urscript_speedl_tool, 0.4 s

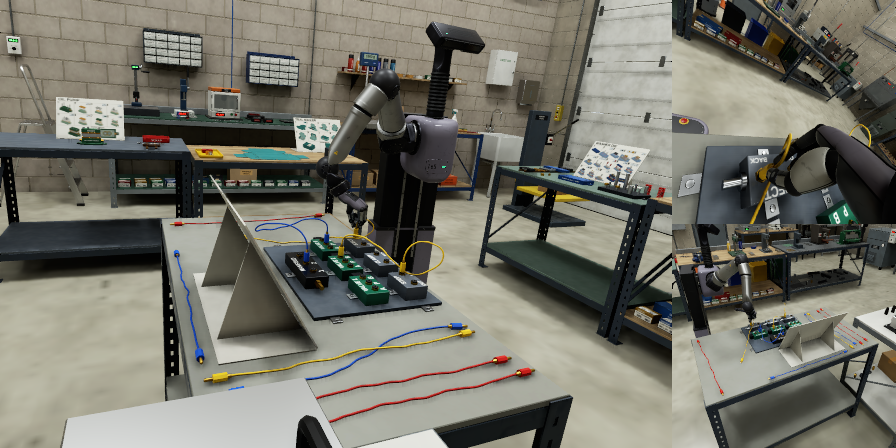R 99 412 1386, 6 99 15, 92 0 -39, 0, tips 13 30 104, 14 48 105, 5 36 62, -8 34 55. Base. Camera 503, 2 29 96, 100 -8 0

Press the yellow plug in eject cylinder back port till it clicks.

speedl(in_tool([-0.002, -0.001, 0.030, 0.00, -0.01, 0.00]), a=5)
rq_move(255)
set_thumb([0.003, 0.036, -0.015])
set_index([0.008, -0.039, -0.018])
set_middle([0.000, 0.000, -0.009])
set_ring([0.000, 0.000, -0.003])
set_base([0.000, 0.000, 0.000])
